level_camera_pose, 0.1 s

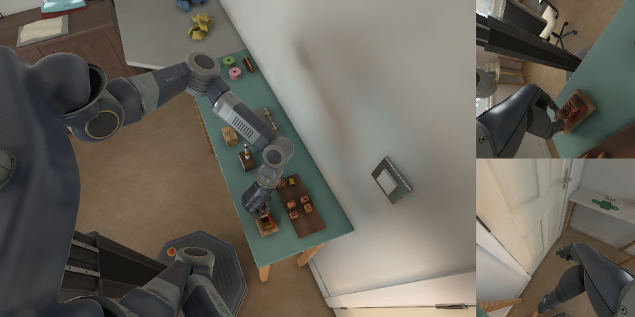R 94 616 -77, 30 87 38, 49 20 -85, 96, tips 15 -12 123, 21 106 124, 4 106 125, -13 107 122, -28 104 102. L 14 794 263, 30 90 -32, 93 -21 30, 8, tips 15 -30 124, 15 -61 126, 6 -45 62, -10 -43 56, -22 -42 51. Base. Camera 855, -7 86 50, 100 8 0
R524654231530587538549520415096t500500500i500500500m500500500r500500500l500500500 L504699316530590468593479530008t500500500i500500500m500500500r500500500l500500500 B500500500

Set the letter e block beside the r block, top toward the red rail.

L503699316531590468593479530000t502482494i503517494
